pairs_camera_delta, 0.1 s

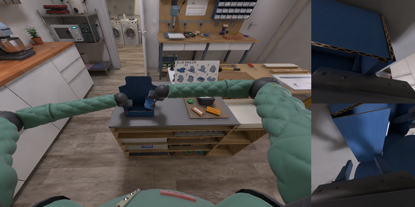R -25 -40 839, -32 16 93, -93 -25 -27, 66. L -237 23 892, -1 25 97, -100 1 -1, 9. Base. Camera 1430, 0 -71 -71

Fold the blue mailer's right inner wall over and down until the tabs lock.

R: position x=-12 y=+17 z=+16 rotation rx=-0.1 ry=+5.0 rz=-4.3 grip=-3 | L: position x=+1 y=+4 z=+5 rotation rx=+2.4 ry=+0.0 rz=-0.2 grip=-9
